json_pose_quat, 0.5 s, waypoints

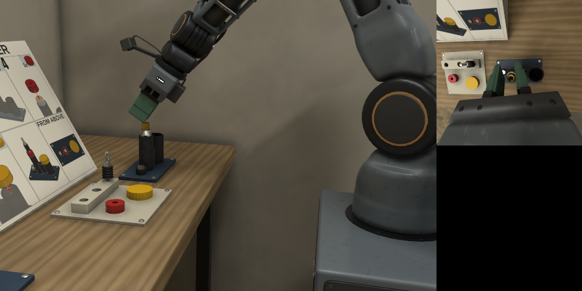R 550 -168 132, 56 9 -83, 16 -99 0, 23. Camera 186 741 318, 21 -94 -25, -97 -22 3
{"arm": {"position": [0.550, -0.168, 0.132], "rotation": [0.023, -0.952, -0.077, -0.294], "gripper": 0.023}}

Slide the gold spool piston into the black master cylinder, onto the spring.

{"arm": {"rotation": [0.023, -0.953, -0.077, -0.293], "gripper": 0.000}}
